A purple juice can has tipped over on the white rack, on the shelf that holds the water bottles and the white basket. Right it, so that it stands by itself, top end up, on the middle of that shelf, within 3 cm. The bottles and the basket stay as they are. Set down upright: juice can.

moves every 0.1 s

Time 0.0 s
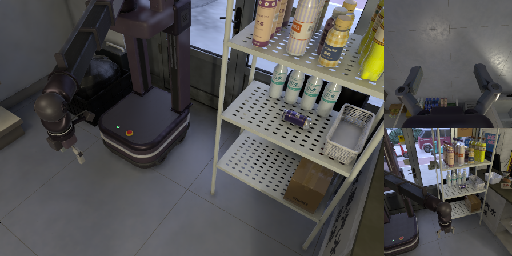C546 R412673386500600500585500447070e411624411

hold
R504500506499493501500
R511500516496482502500
R520499527495471504500
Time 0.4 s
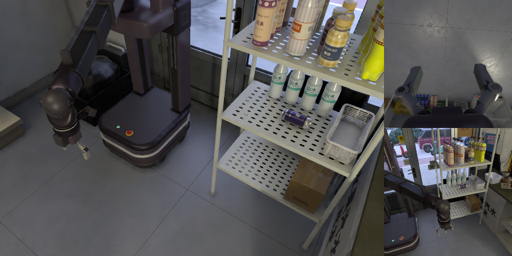C546 R415673390498600496593500463070e413624415

R527499535495464505500
R530499539495461507500
R533498542496460508500
R533498542498462508500
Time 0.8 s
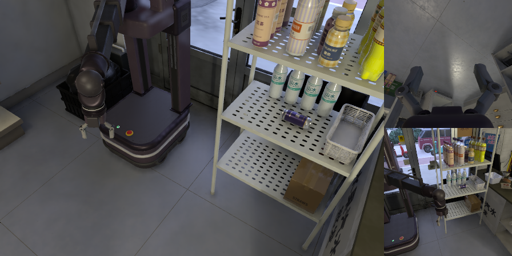C546 R428672408493599487598510519070e426624436

R534498542499464508500
R534498543499465509500
R533498543500467510500
R533499543501468510500
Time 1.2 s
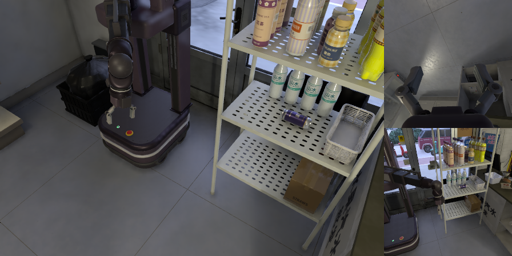C546 R442671427487597481573523564070e441624458

R533499543501468510500
R533498544501468510500
R532497544502469510500
R531497544502470511500
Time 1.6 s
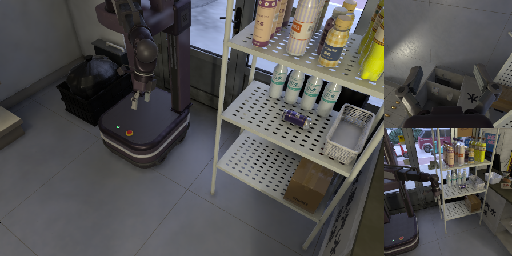C546 R454670444483595475537529588070e454624479

R531496544502470512500
R530496544502470512500
R530496544501469513500
R530495544501468514500
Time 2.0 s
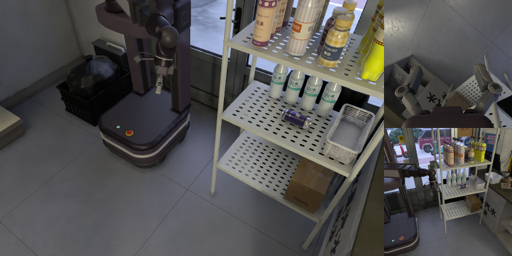C546 R467669463478592468488530594070e466624501

R531494544501468514500
R532494542500468515500
R532493541498467515500
R533492538498467515500
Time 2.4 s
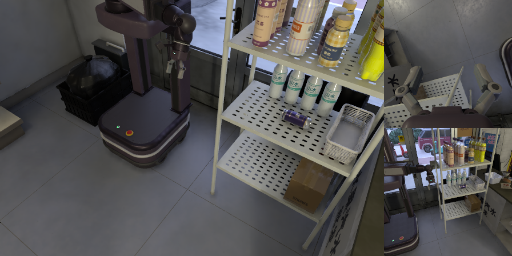C546 R483665485477585453434522572070e476624523

R533491535497468515500
R534490532496469515500
R535490529495470514500
R536489526494470513500
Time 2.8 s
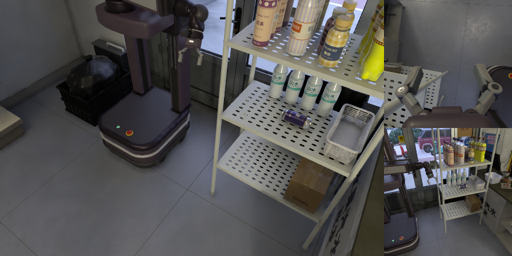C546 R497661499484576437406507532070e484624543

R537488523493471513500
R538488521492472512500
R540488520492473512500
R536489518492476510500
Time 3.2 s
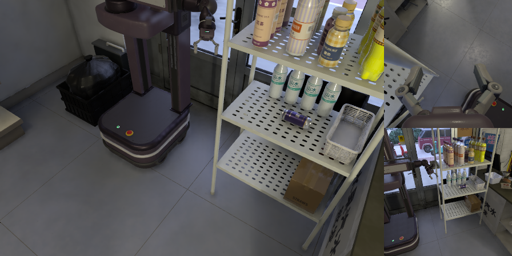C546 R514656509499566425401489492070e491624556

R532490516493479509500
R521493511495486505500
R509496504498494502500
hold
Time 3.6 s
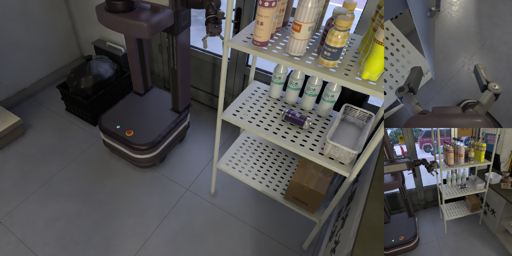C546 R521654513508561421405481476070e495624562

R499500499
hold
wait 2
R500503500e500503500
R500506500e500507500
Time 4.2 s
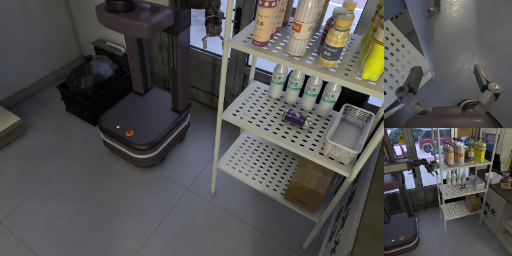C546 R521654513508562422405482476070e495624562

R500511499e500511500
R500515499e500515500
R500519500e500519500
R500522500e500520500
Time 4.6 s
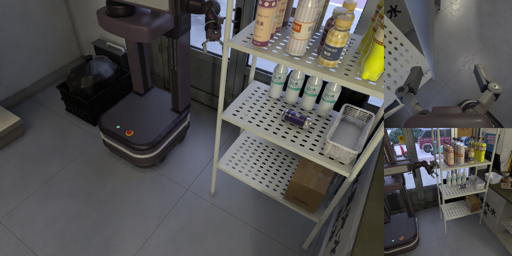C546 R521660513508561421405482476070e495630562

R500526500e500522499
R500528500e500522498
R500527500e500522499
R499526500e499522499
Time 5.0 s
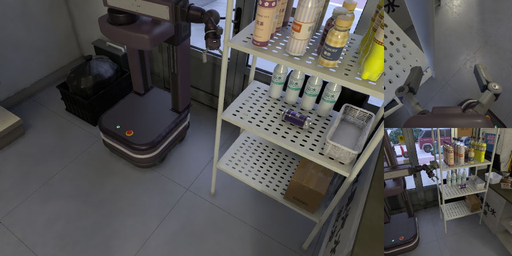C546 R521671513508563423405482476070e495640561

R499526500e499522499
R500526500e500522500
R500525500e500522500
R500525500e500522500
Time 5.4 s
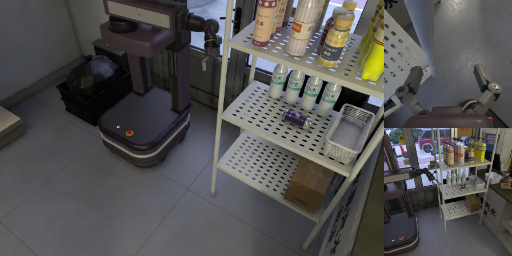C546 R521681513508563423405482476070e495650561

R500525500e500522500
R500525500e500522500
R500526500e500522500
R500526500e500522499
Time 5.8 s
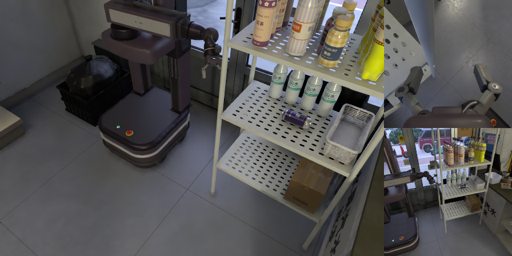C546 R521691513508563423405482476070e495660561

R500525500e500522500
R500525500e500522500
R500525500e500522500
R500526500e500522499
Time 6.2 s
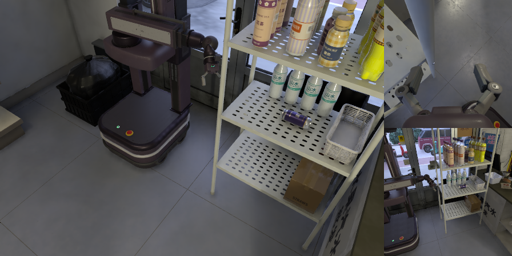C546 R521701513508563422405482476070e495670562

R500525500e500522499
R500526499e500522499
R500525500e500522500
R500526500e499522500
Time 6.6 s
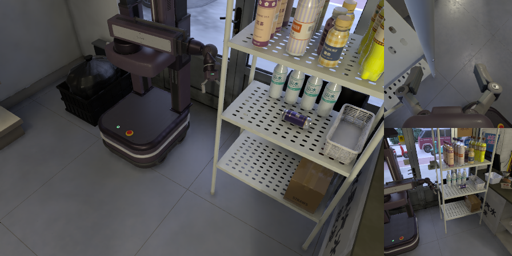C546 R521711513508563422405482476070e495680561

R499525500e499522500
R499525500e499522500
R500524500e500522500
R500522500e500522501
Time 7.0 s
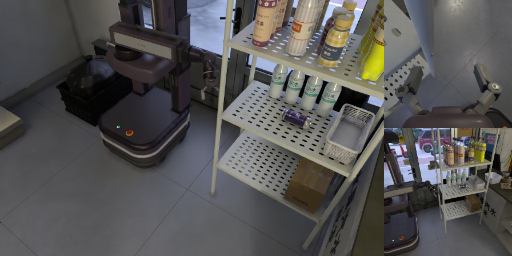C546 R521721513508562422405482476070e495690562

R500519500e500521501
R500513500e500515501
R500508500e500509500
Re500504500
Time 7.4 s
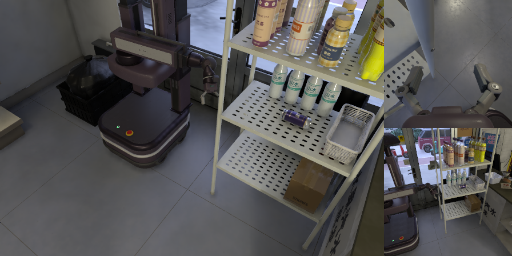C546 R521727513508561421405482476070e495697562

hold
hold
R510502502502496495500
R520504504504492491500
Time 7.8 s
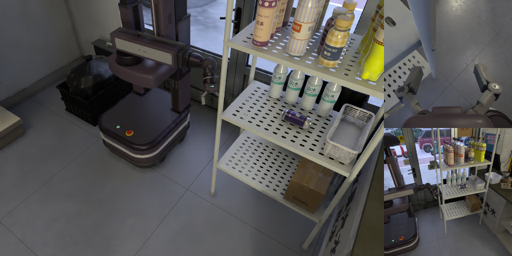C546 R521727513509562422405483476070e495697562

R525503506505489489500
R527501508504488488500
R528498509504487487500
R529496509503486487500
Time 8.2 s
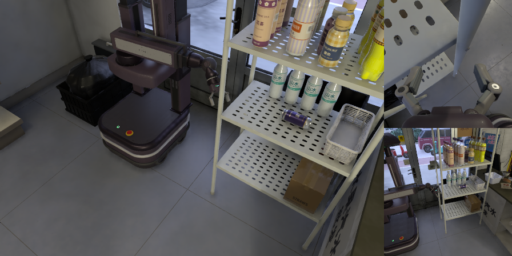C546 R534728517535563431409503458070e495697561

R535493505501485488500
R542491500498486490500
R548490494497487492500
R550490489496488495500
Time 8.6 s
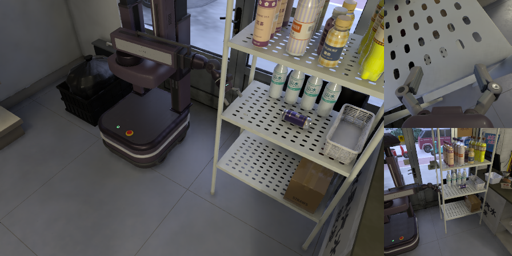C546 R551725517557555440422515440070e501697558

R550490485494490497500
R549490483494491497500
R549491481493492498500
R548492479492492499500
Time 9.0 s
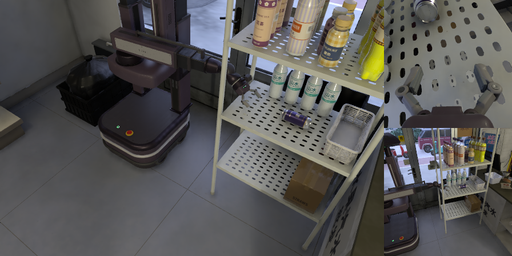C546 R573720510567548444431512429070e518697549

R547492479492493499500
R547491478492494498500
R547491477492495498500
R545490476493495498500
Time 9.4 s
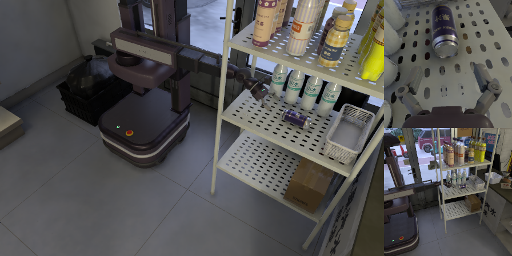C546 R594717501573540445438504421070e536697539

R539490478494496498500
R531491482494497497500
R517494490
R505497496
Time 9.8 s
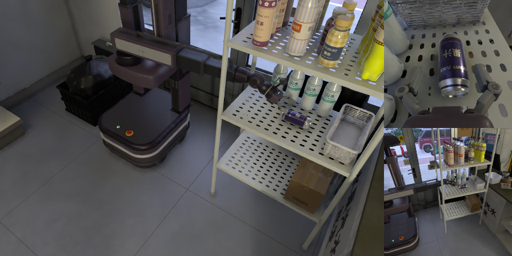C546 R608714494577533445442500419070e548698532

hold
hold
R500508496501498505500
R500515492502498510500
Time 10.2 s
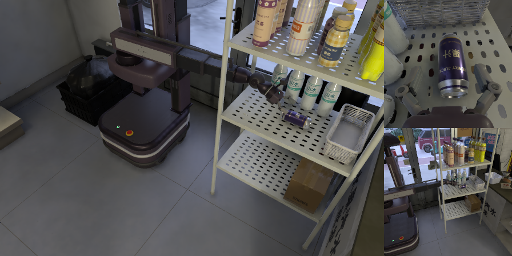C546 R608714494577534446442500418070e548697531

R503519491502499513500
R505520494503500514500
R506518496503501512500
R504514496502501510500
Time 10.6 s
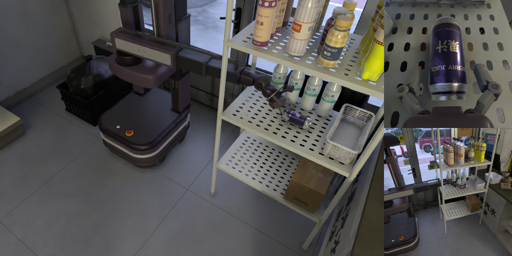C546 R610722491568551448444491418070e554697527

R502509497501501507500
R501505498501500505500
R501503499501500503500
hold
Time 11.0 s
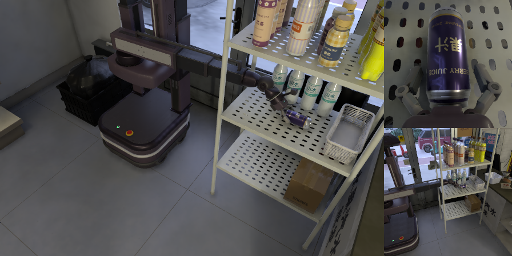C546 R611725490564557448445488418070e557697526

hold
R499499500500500500471
hold
R500499500
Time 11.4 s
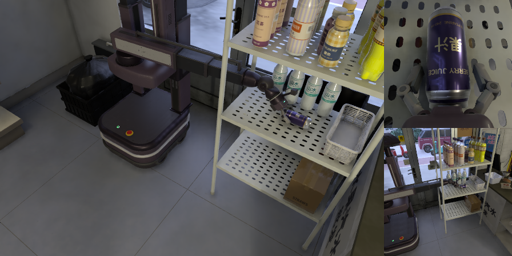C546 R611725490564557448445488418064e557697526

hold
hold
hold
hold
hold
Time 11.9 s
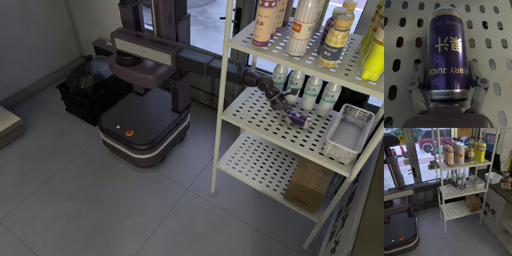C546 R611725490564557448445487418052e557697526

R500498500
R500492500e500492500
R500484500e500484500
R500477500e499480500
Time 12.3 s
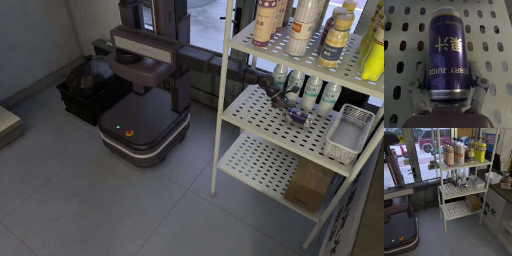C546 R611721490563558449445488418052e558694526

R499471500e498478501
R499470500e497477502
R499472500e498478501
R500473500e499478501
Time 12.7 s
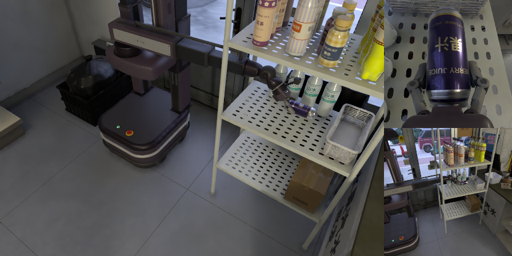C546 R611711490564556448444487418052e557684526

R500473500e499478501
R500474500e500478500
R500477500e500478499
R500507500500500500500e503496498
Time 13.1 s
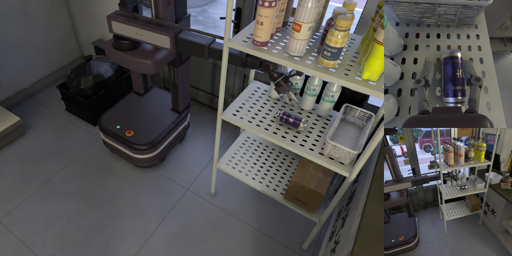C546 R611701490564557448445488418041e557674526

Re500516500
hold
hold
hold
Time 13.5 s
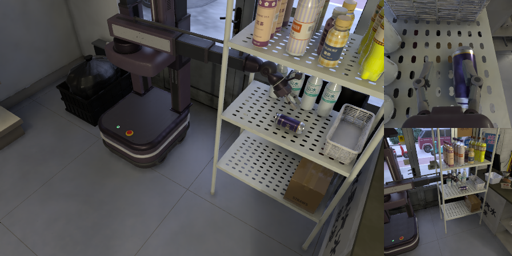C546 R611706490565556448444487418041e557678526

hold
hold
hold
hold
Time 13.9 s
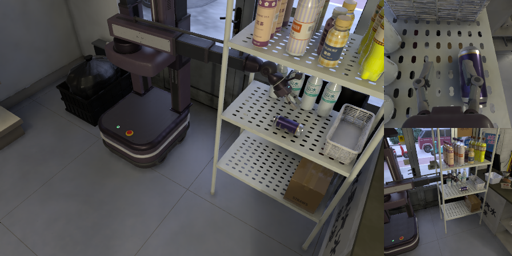C546 R611706490564556448444487418041e557678526

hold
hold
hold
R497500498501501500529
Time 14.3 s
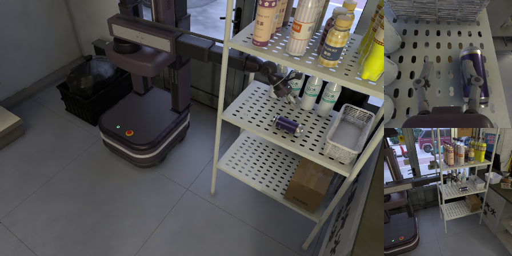C546 R611706490564556448444487418041e557678526

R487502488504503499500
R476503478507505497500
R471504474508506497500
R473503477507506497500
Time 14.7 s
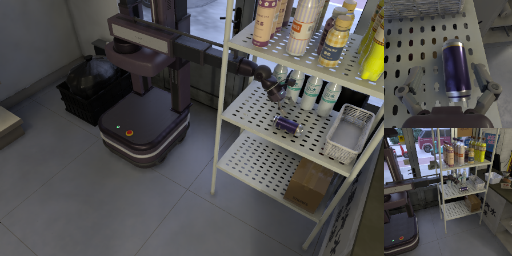C546 R601707481563559449438497422070e550678519

R484502486504504498500
R494501495
hold
hold
hold
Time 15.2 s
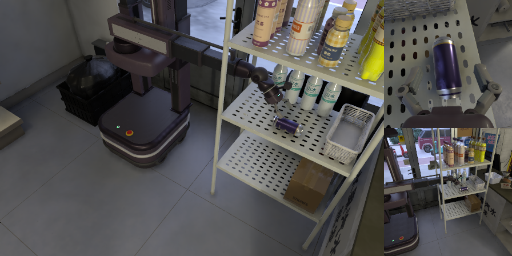C546 R598707478562559449436500423070e547678516

R500505500e500505500
R500513500e500513500
R500521500e501520500
R500526500e502522499
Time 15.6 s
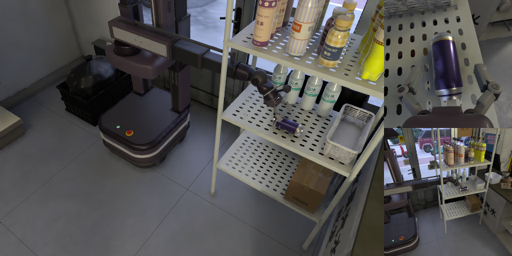C546 R598712478562559449436500423070e547683516

R500529500e502523498
R500528500e502522499
R500525500e501522500
R500519500e499522501
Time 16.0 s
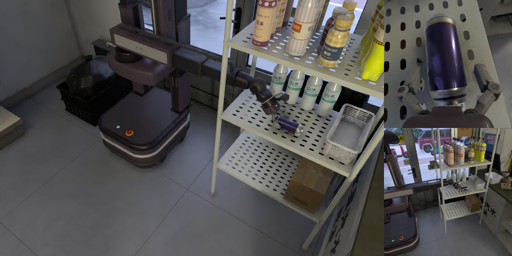C546 R598722478561561449436500423070e547693516

R500510500
hold
hold
R500500500501500500471
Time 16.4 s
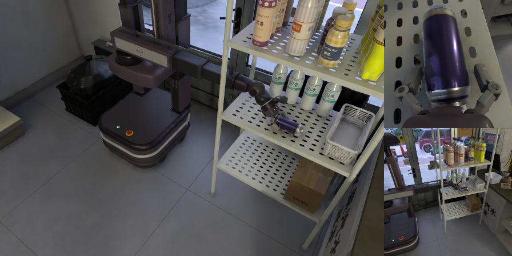C546 R598725478562559448436500423070e547697516

hold
hold
hold
hold
